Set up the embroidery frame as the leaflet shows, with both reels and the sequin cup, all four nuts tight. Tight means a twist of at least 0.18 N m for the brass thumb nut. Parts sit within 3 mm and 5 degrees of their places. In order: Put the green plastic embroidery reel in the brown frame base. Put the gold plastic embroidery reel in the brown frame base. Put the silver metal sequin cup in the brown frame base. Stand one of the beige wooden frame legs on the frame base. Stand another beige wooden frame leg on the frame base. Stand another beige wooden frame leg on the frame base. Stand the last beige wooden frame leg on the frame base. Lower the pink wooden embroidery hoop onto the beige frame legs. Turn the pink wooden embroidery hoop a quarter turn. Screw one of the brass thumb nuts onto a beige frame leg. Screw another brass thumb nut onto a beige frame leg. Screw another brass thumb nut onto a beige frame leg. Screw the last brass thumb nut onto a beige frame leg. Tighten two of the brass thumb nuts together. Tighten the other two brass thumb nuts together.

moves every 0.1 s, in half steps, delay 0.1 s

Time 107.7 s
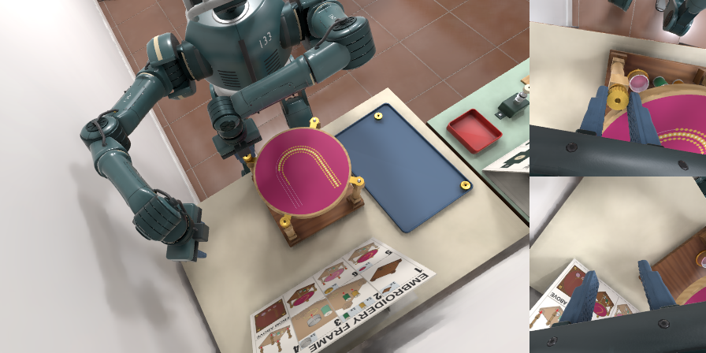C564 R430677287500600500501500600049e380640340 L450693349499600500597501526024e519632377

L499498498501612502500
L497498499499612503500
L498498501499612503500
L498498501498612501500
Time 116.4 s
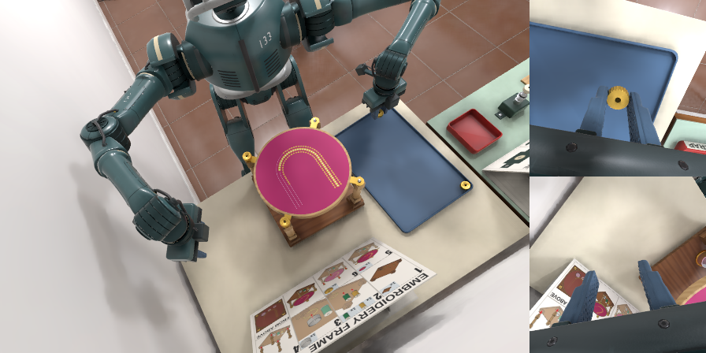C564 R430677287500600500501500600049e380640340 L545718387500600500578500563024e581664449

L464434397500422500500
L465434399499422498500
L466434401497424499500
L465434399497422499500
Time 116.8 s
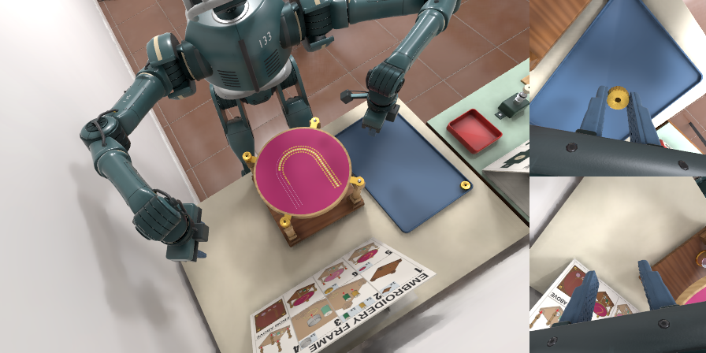C564 R430677287500600500501500600049e380640340 L537703365500600501531499595024e577653424

L462434398498422501500
L463434400500424500500e444450411
L467436403499428498500e438450421
L471446412497440499500
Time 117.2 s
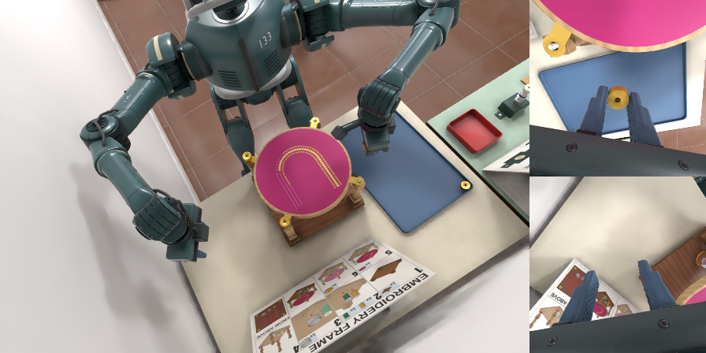C564 R430677287500600500501500600049e380640340 L529688343499600501474499597024e565642404

L475462424497456499500
L481488447498474501500
L489512468498488501500
L498516486
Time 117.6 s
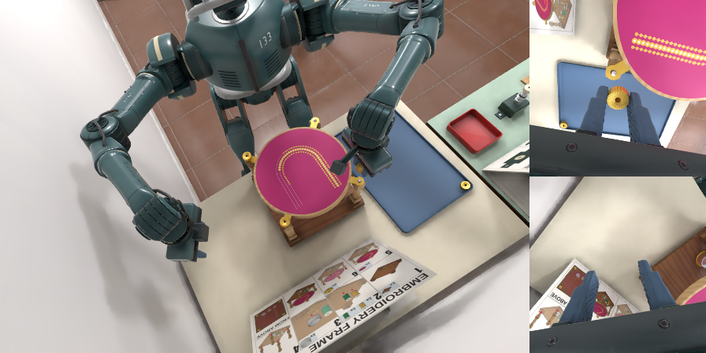C564 R430677287500600500501500600049e380640340 L524682329499600501448499585024e556640394

hold
hold
hold
L503516501
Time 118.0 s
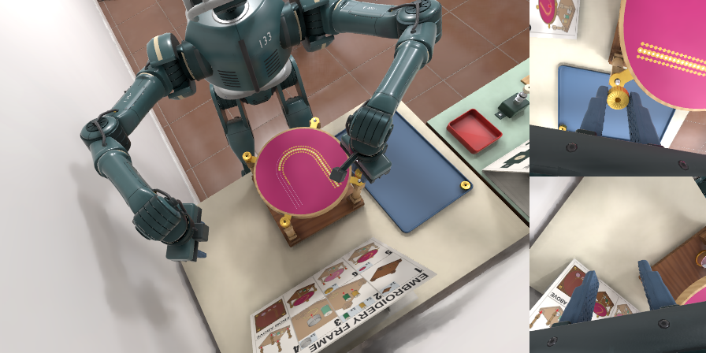C564 R430677287500600500501500600049e380640340 L524684328499600500448499585024e556640394

L504530503
L502536504
L501532502
L500522500
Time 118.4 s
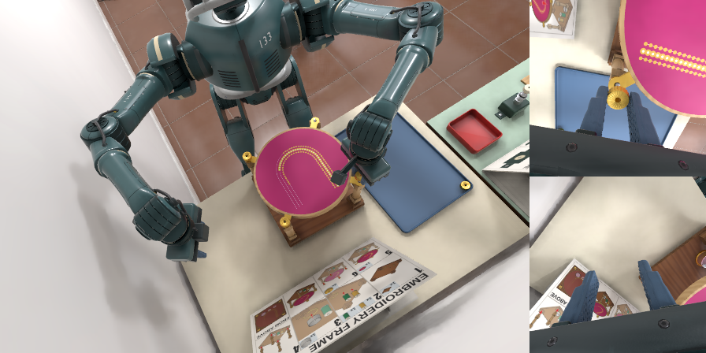C564 R430677287500600501501500600049e380640340 L525690328499600500448499585024e558643395

L500514500
L500512500
L500512500
L500508500
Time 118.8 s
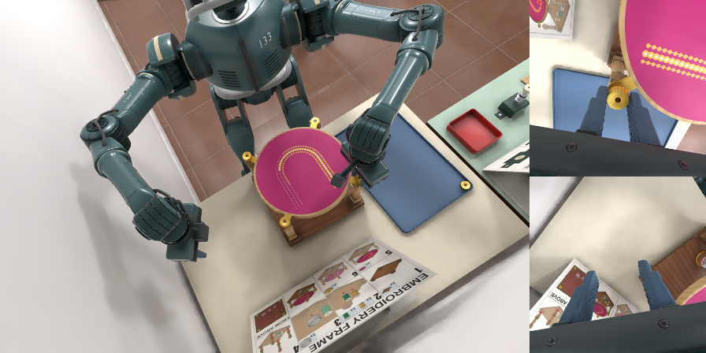C564 R430677287500600500501500600049e380640340 L524693328499600500448499585024e558644394

hold
hold
L500500500500548500500
L500500500500598500500
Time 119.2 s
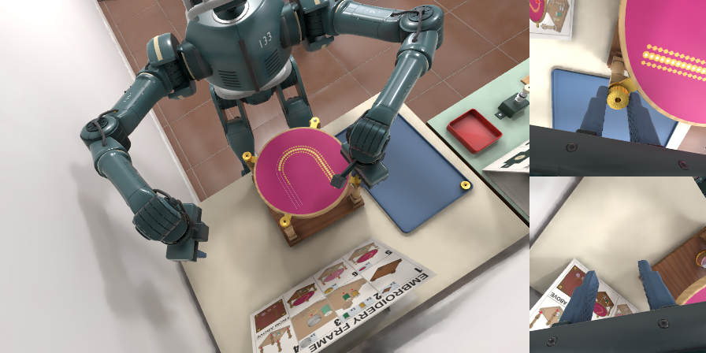C564 R430677287500600500501500600049e380640340 L524694328499600500460500592024e558645394

L500500500500614500500
L500500500500614500500
L500500500500616500500e502506499
L500500500500616500500
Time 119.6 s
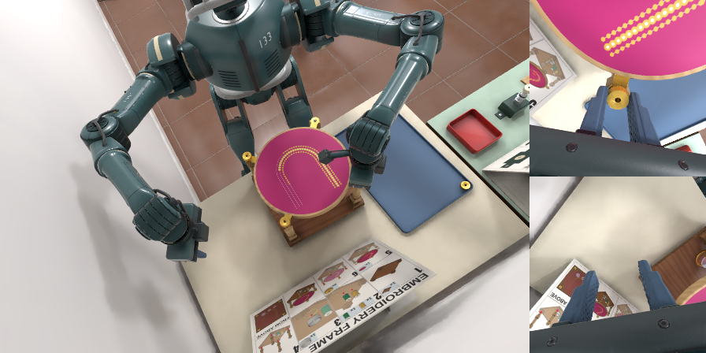C564 R430677287500600500501500600049e380640340 L524694328499600500543500590024e559647394

L500500500500618500500
L500500500500616500500
L500500500500616500500
L500500500500616500500
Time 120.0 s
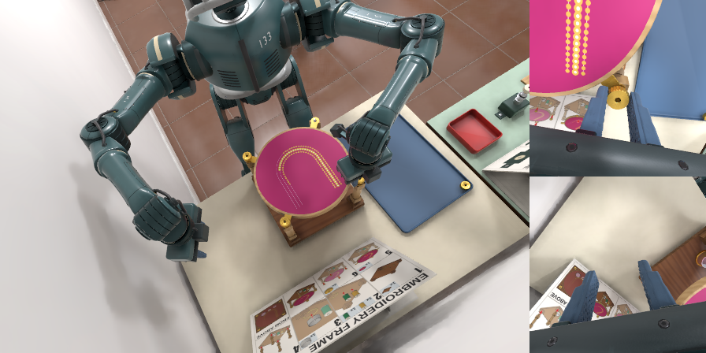C564 R430677287500600500501500600049e380640340 L524694328499600500597501525024e559650393

L500500500500616500500
L500500500500616500500e500502500
L500500500500616500500
L500500500499616498500
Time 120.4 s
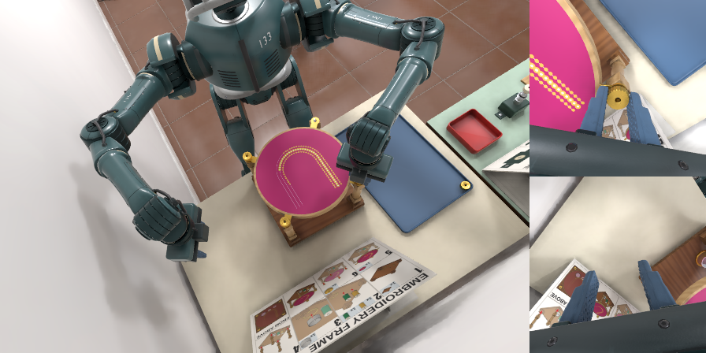C564 R430677287500600501501499600049e380640340 L524694328499600500582501442024e559651393

L500500500499616498500
L500500500500616500500
L500500500500616500500
L500500500499616498500
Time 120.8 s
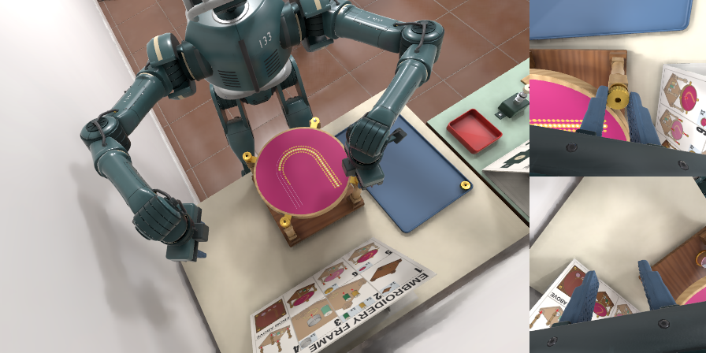C564 R430677287500600501501500600049e380640340 L524694328499600500508500400024e560653392

L500500500499616498500
L500500500500618500500e500500500
L500500500500618500500
L500500500499616498500
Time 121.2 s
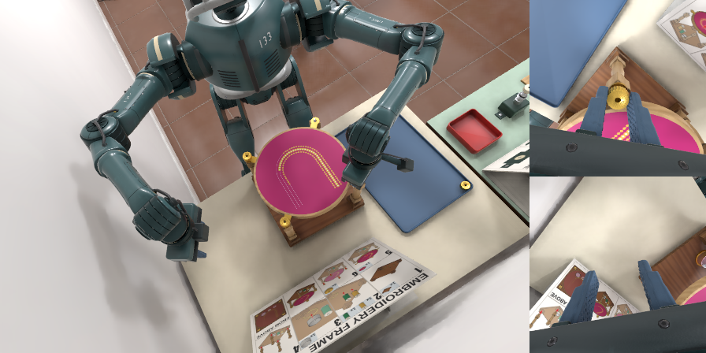C564 R430677287500600500501500600049e380640340 L524694328499600500429499430024e560654392

L500500500499616498500
L500500500500616500500
L500500500500616500500
L500500500500608500500
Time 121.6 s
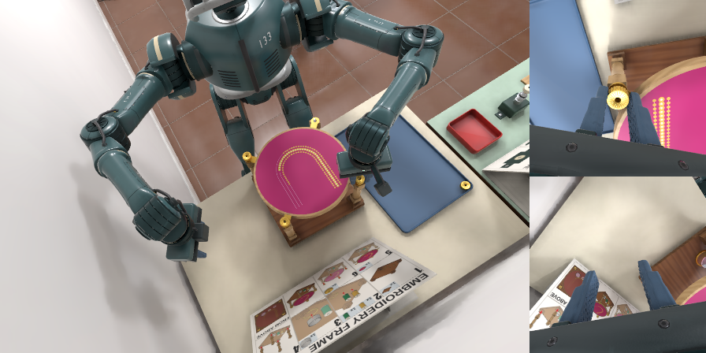C564 R430677287500600500501500600049e380640340 L524694328499600500400499509024e560656392

L500500500500568500500
hold
hold
L500498500500500500500
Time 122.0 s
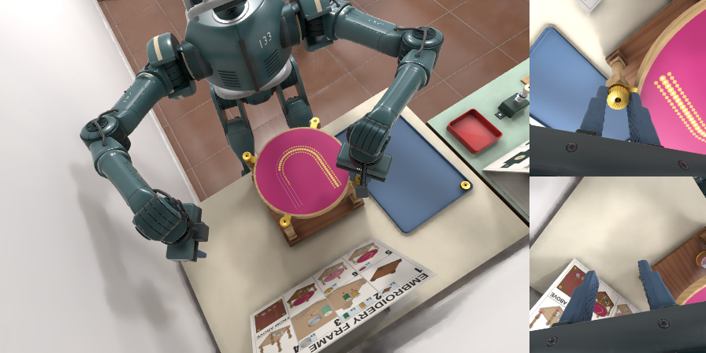C564 R430677287500600501501499600049e380640340 L524694328499600500408499538024e560656392

hold
L500500500500500500513
hold
hold
L500500500
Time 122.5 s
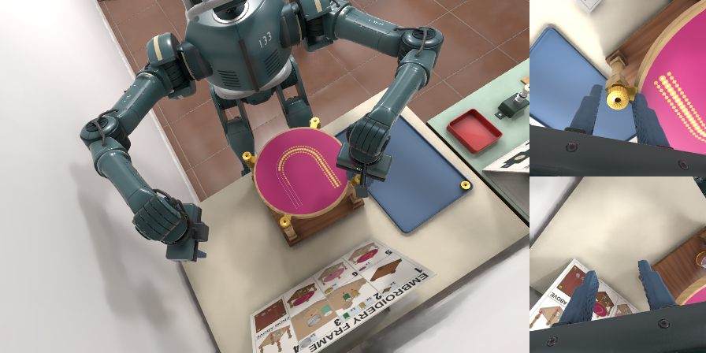C564 R430677287500600500501500600049e380640340 L524694328499600500408499538037e560656392

L500494500
L507470501500498500500
L518448500500490500500
L543468497501464502500
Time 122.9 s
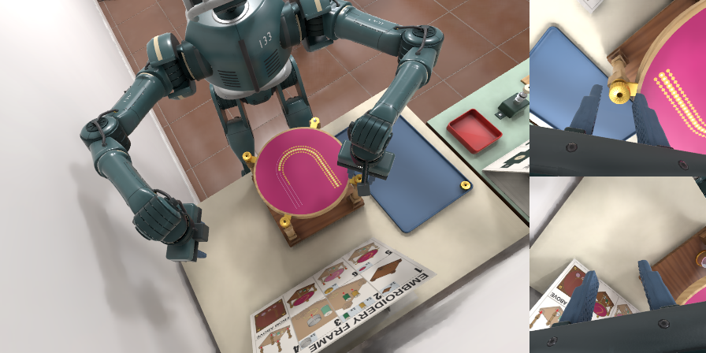C564 R430677287500600500501500600049e380640340 L526688328499600500406499535037e559654392

L564502496503438505500e517494521
L573526496503424507500e522506523
L568532494504418505500
L563538497504418503500
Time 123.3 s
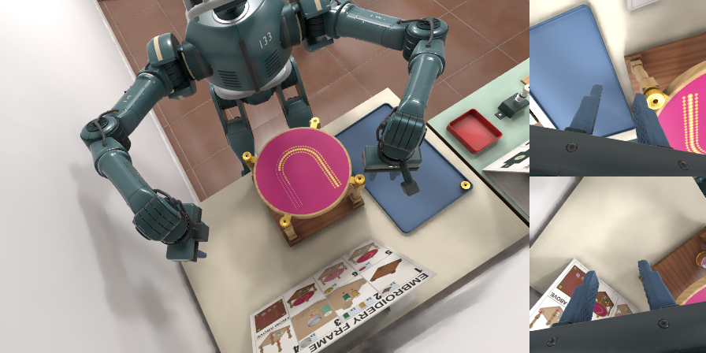C564 R430677288500600500501500600049e380640340 L541691327494600501402495483037e563655396

L563540497504418503500
L565538498504418503500
L566538499504418503500
L566538504505420502500
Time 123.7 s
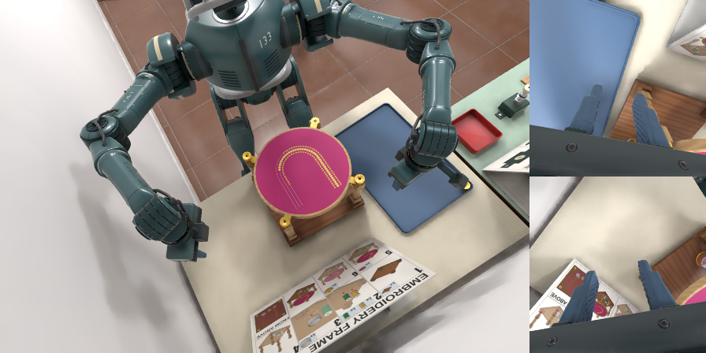C564 R430677287500600500501500600049e380640340 L555700327492600500430495429037e567659400

L567538506504420500500
L570538507504418500500
L571538508504418500500
L570540511504418498500
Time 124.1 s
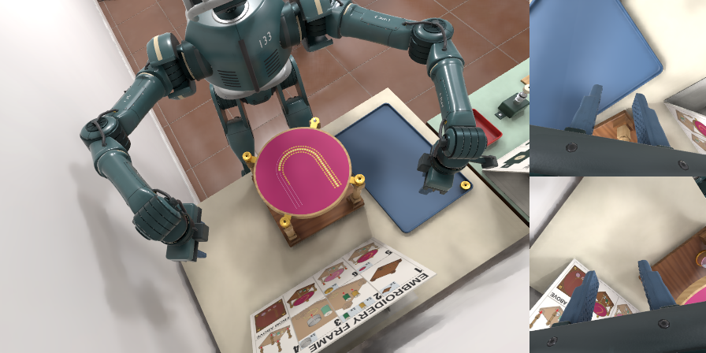C564 R430677287500600500501500600049e380640340 L570709329492600500484498401037e569662403

L570538513505418496500
L571538515505418496500
L572538517503420496500
L574540520505420496500
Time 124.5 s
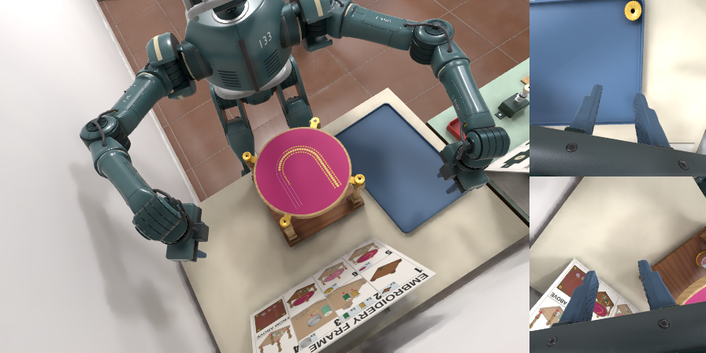C564 R430677287500600500501500600049e380640340 L585717332495600499544501410037e571666405

L573540523504420494500
L568542523502428495500
L561546522502440495500
L542548513503462496500
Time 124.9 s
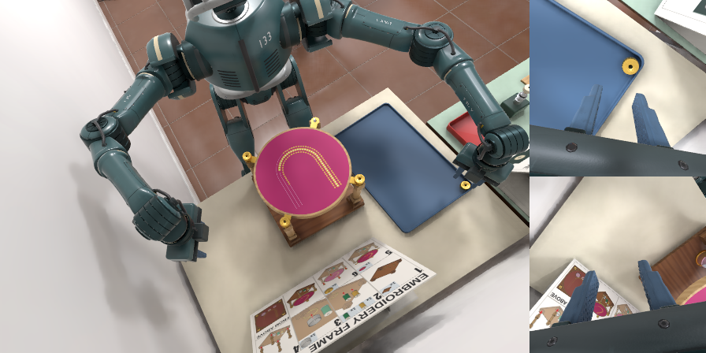C564 R430677287500600500501500600049e380640340 L600726337499600500584501446037e571669406

L520544506501484497500
L507528501
hold
hold
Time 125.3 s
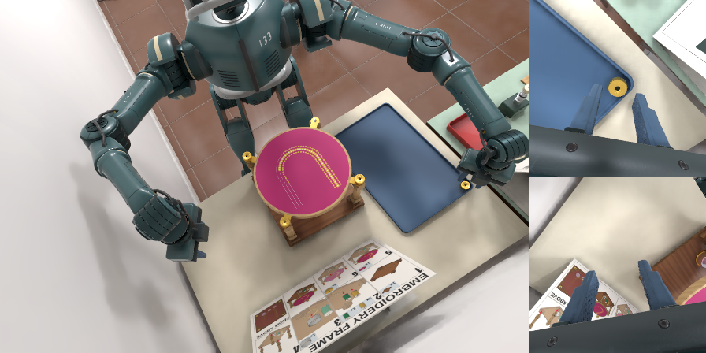C564 R430677287500600500501500600049e380640340 L603733338500600501588501453037e570672405

L500498500500500500500
hold
L500502500
L499520498
L499536498
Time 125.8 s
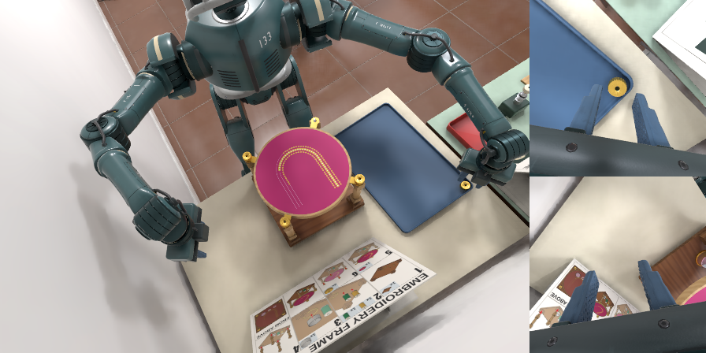C564 R430677287500600500501500600049e380640340 L603733338500600501588501453037e570673404

L499534498
L500518500
L500508500
hold
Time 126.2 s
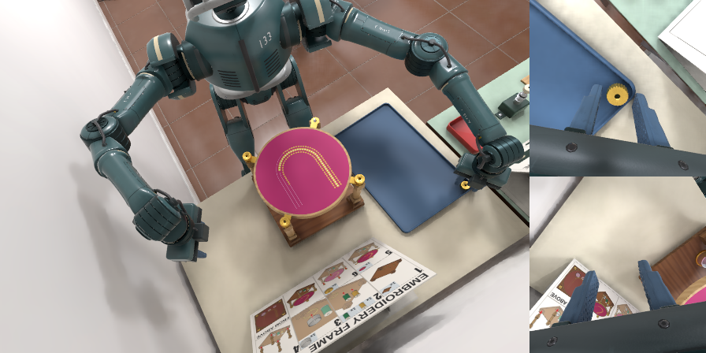C564 R430677287500600500501500600049e380640340 L603739338500600501588501453037e569675404

hold
L499500498500500500463
hold
hold
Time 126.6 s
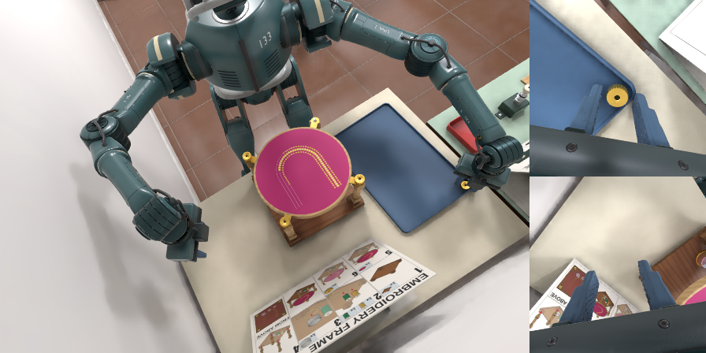C564 R430677287500600500501500600049e380640340 L603739338500600501588501453029e569675403

hold
hold
hold
L496464502e507476510
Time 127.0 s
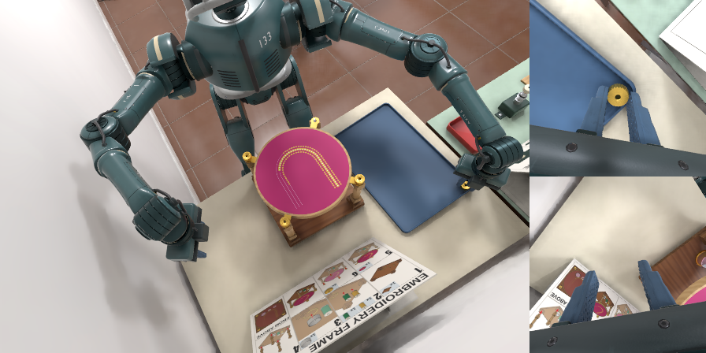C564 R430677287500600500501500600049e380640340 L603739338500600501588501453024e569675403

L489430505498496501500
L460414514495480507500
L425418525493464514500
L402428531493452519500
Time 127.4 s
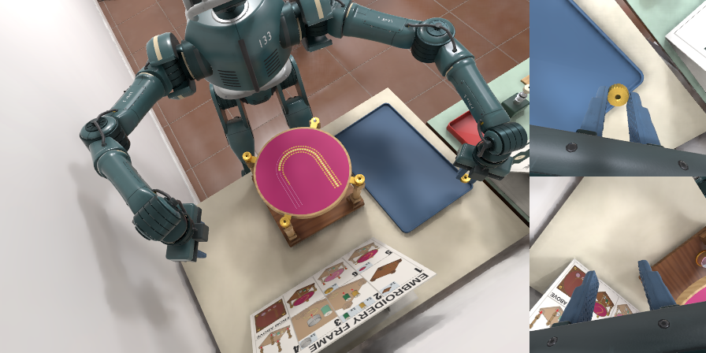C564 R430677287500600501501499600049e380640340 L594723340495600497594503465024e575667413

L389438537495442522500
L384446540500440524500
L382446541507440523500
L384448540512442521500
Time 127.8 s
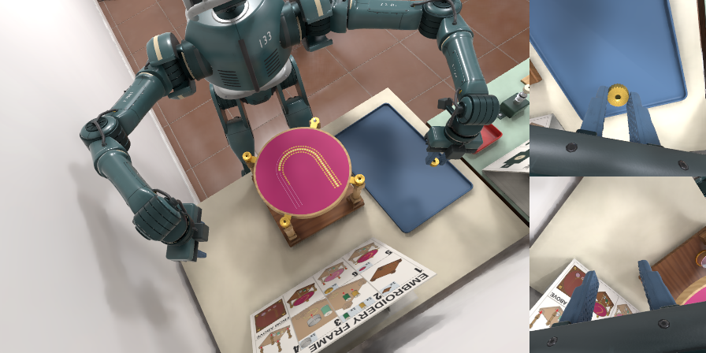C564 R430677287500600501501499600049e380640340 L570710348483598491598518508024e579665427

L387450541515444517500
L387448541517444512500e501478511
L387448543519444507500
L387448541520444504500
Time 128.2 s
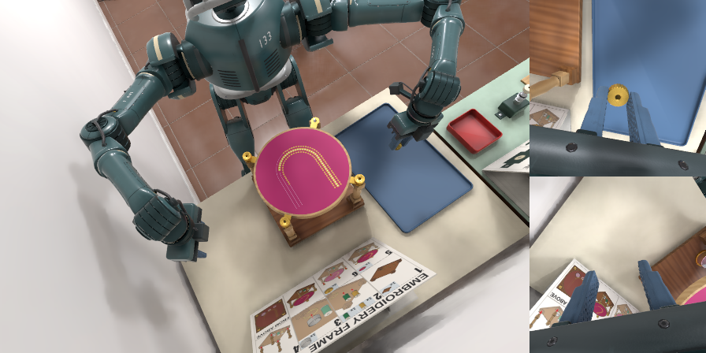C564 R430677287500600501501499600049e380640340 L546699357478597494584522549024e580661430

L389450542520444499500
L391450541519442493500
L393450540518442487500
L395450539514442482500e466434439
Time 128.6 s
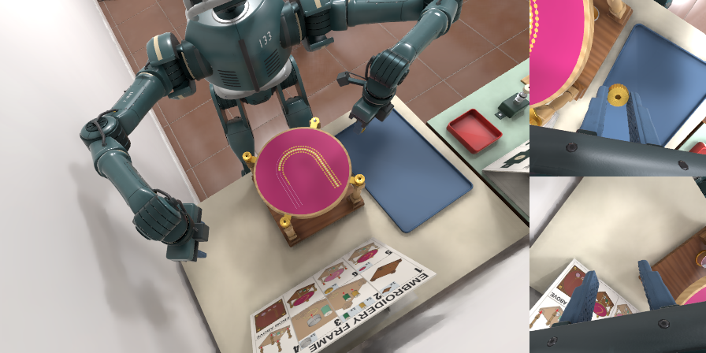C564 R430677287500600501501499600049e380640340 L522688366484599498557510582024e577654421

L398452538508442480500e456426437
L408460535505454482500
L421472529503468488500
L443496520501482493500
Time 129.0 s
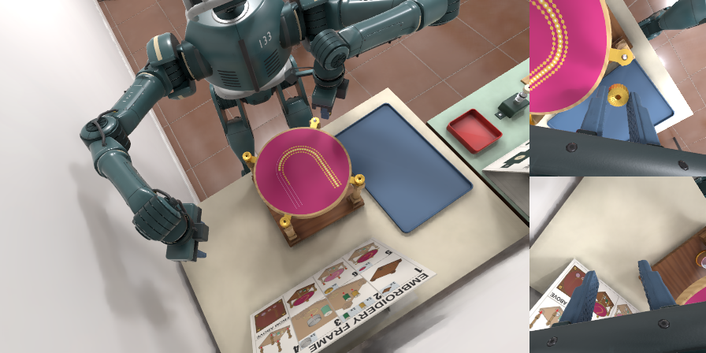C564 R430677287500600501501499600049e380640340 L502680373498600500527501596024e567639409

L466514512501492497500
L485516505
hold
hold
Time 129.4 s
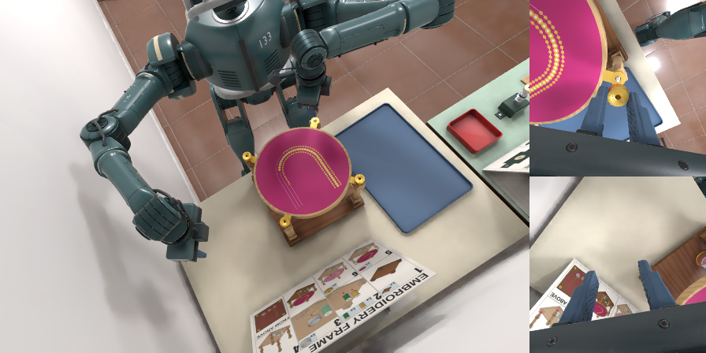C564 R430677287500600500501500600049e380640340 L498682374499600500523500597024e564638406

hold
L500516500
L500532500501500502500
L500536500
L500532500
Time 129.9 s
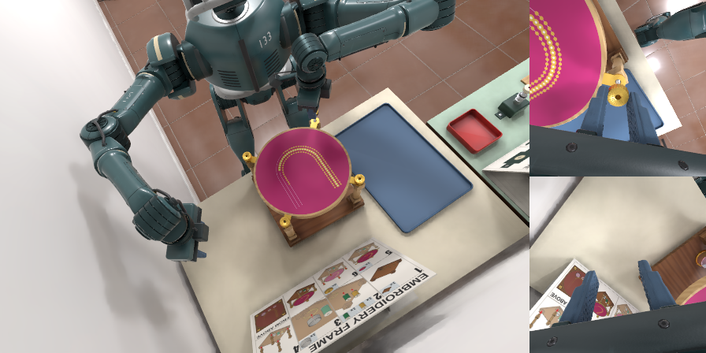C564 R430677287500600500501500600049e380640340 L498686374498600501523500597024e565641406

L500522500
L500514500
L500512500
L498512501
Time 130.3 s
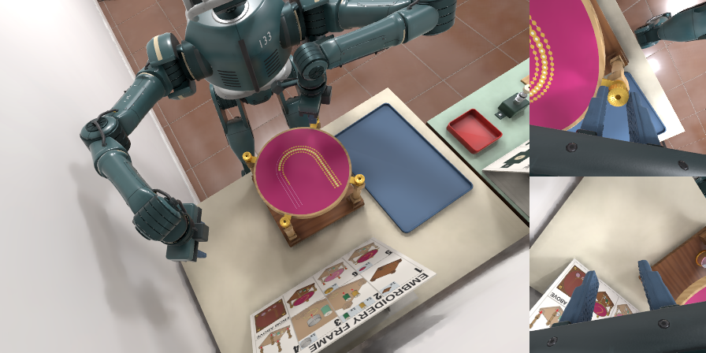C564 R430677287500600500501500600049e380640340 L497691374498600501523500597024e566642405

hold
L500502500
L500500500498502501500
hold
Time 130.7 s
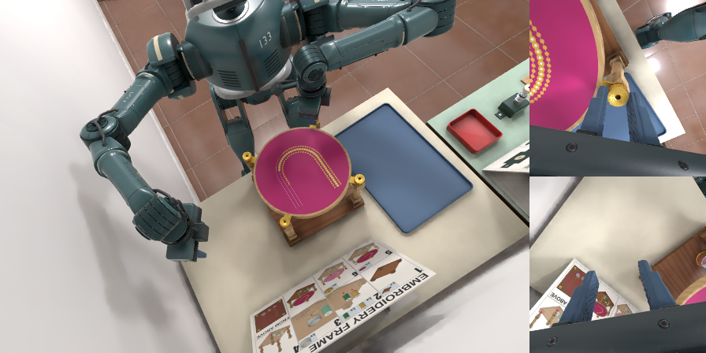C564 R430677287500600500501500600049e380640340 L497692374499600501523500597024e566643405

L500500500500508500500
L499500498498546501500
L499500498498590501500
L499500498498610501500e501516493
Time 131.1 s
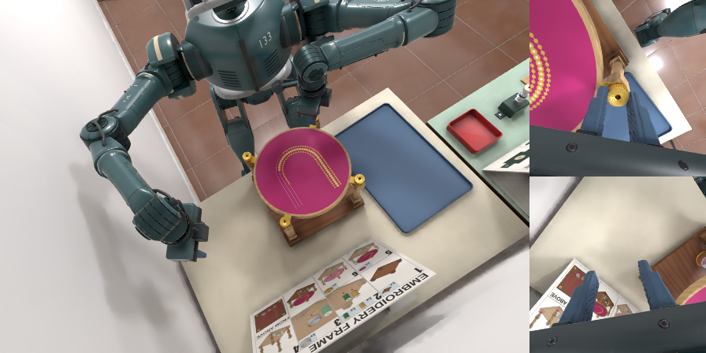C564 R430677287500600500501500600049e380640340 L497692375498600501546500589024e566645404

L499500498498614501500
L499500498496614502500
L497500499496614502500
L497500499498614501500
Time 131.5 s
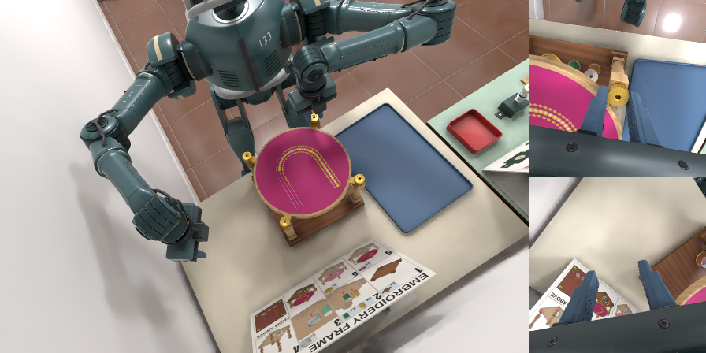C564 R430677287500600500501500600049e380640340 L498692374499600500597501524024e566649402

L497500499498614501500e501520493
L500500500499614503500
L500500500498614501500
L498500501498612501500
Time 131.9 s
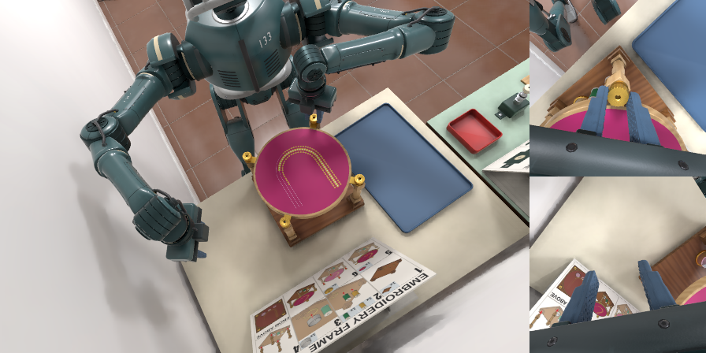C564 R430677287500600500501500600049e380640340 L497692374498600500582502443024e566654400

L497500499498612501500e497514493
L500500500498614501500e499494503
L500500500497614499500
L500500500497614499500e499504498
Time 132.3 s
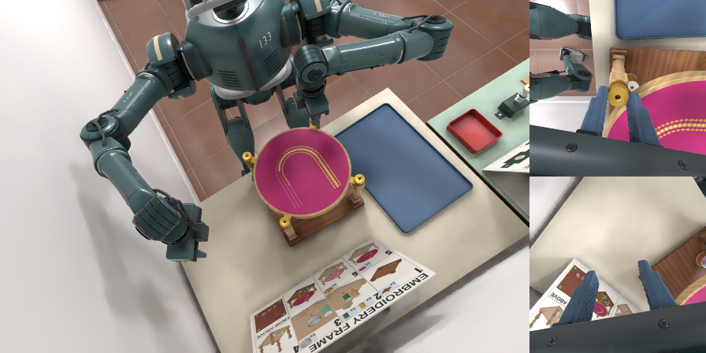C564 R430677287500600500501500600049e380640340 L497692375498600500511501401024e566656400

L499500498497614499500e499490503
L499500498498614501500
L500500500498614501500e499506498
L500500500498614501500e502496504
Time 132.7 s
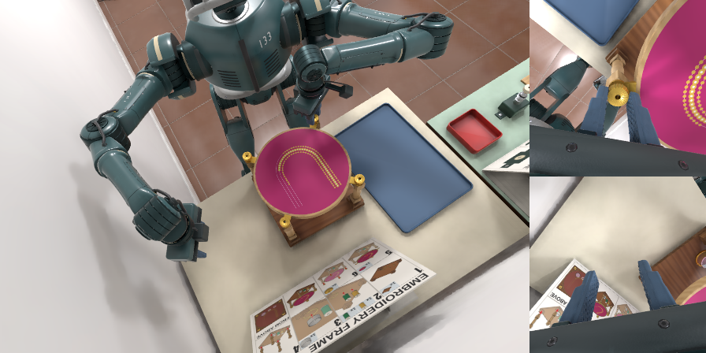C564 R430677288500600500501500600049e380640340 L497692375498600501432500426024e566656399

L500500500496614502500
L499500498496614502500e501502502
L499500498498614501500e501496502
L500500500498614501500
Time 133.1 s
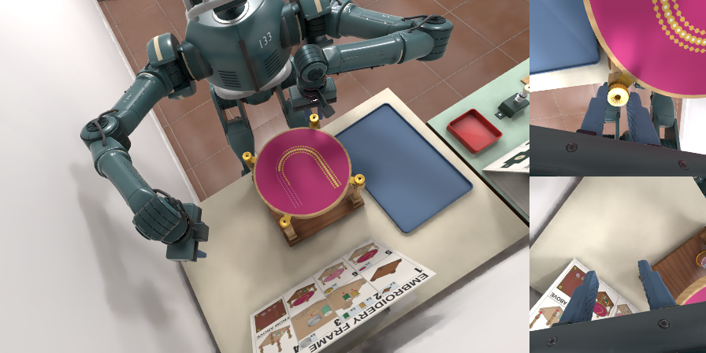C564 R430677287500600500501500600049e380640340 L497692375498600500400498503024e566655400

L500500500498614501500e500516496
L499500498498614501500
L499500498497606499500
L499500498497566499500
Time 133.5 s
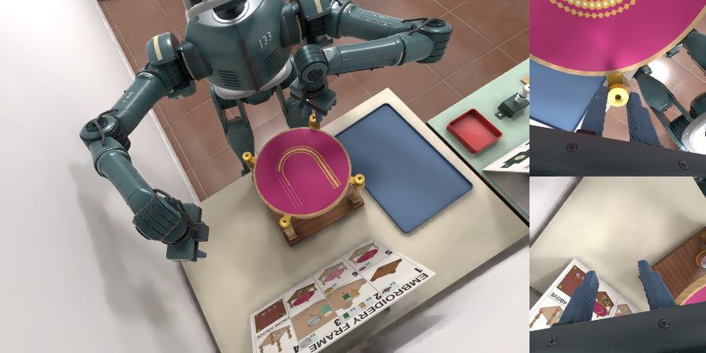C564 R430677287500600500501500600049e380640340 L497692375498600501435498576024e566660398

L500500500500524500500
hold
hold
R528504509498474501489 L500500500500454500513e501484506
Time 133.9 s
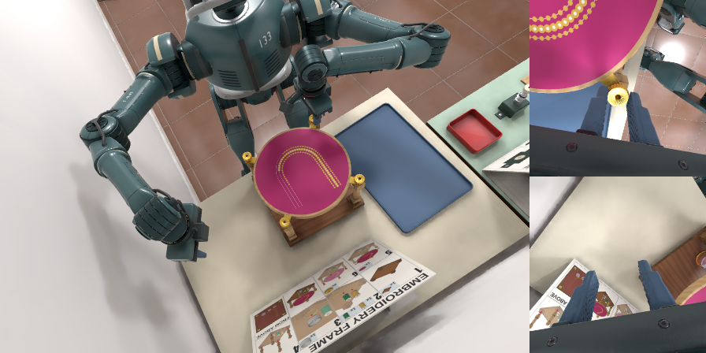C564 R430677287500600500501500600049e380640340 L497692375498600501452498587024e565660398

R555508518498446501500 L500500500500406500500
R568508523500422500500 L502500499500388500500
R566508522500406500500e539500494 L500500500502388499500e503478507
R566510522500398500500e542500495 L500502500503388501500
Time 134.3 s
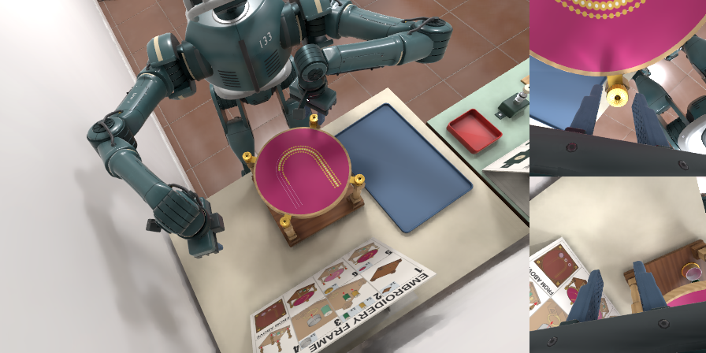C564 R442678291500600500457500590038e387640339 L497692375498600500408498540037e566656400

R567510524500398500500 L501500502503388501500
R568510523500398500500 L501500502502388499500
R568510523501396502500 L500500500500386500500e501476511
R566508522500396500500 L500500500500386500500
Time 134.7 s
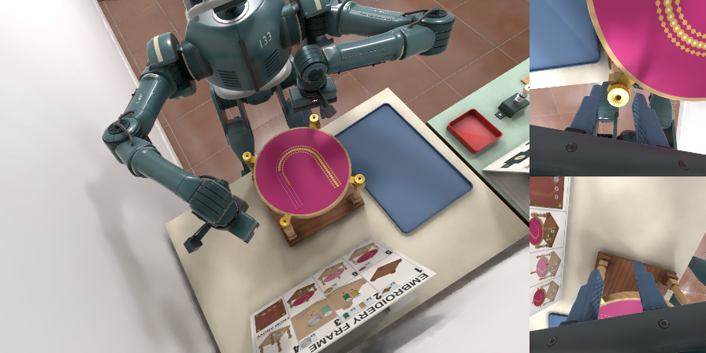C564 R456681296499600500406499535038e398642338 L497693375498600500409499458037e566651402

R566512522500396500500 L500500500500388500500
R566516522500398500500 L500500500502388499500
R563520521500406500500 L500500500503388501500e501478511
R545528516500434500500 L500500500501388502500
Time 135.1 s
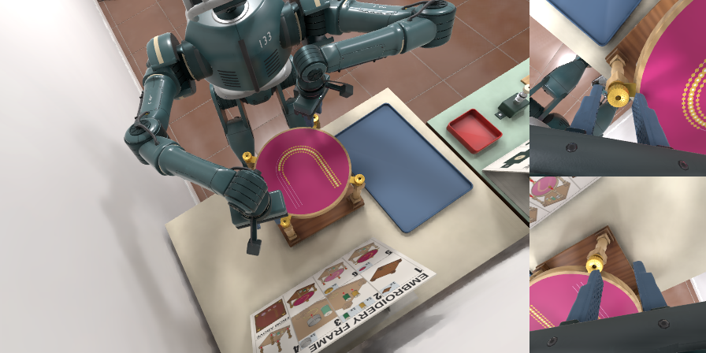C564 R471684301499600500409499460038e409645339 L497693375499600501472500404037e566647403

R527532509500464500500 L500500500500388500500
R512524503 L500500500502388499500e498476510
L500500500502388499500
R500500500499500498500 L500500500500386500500
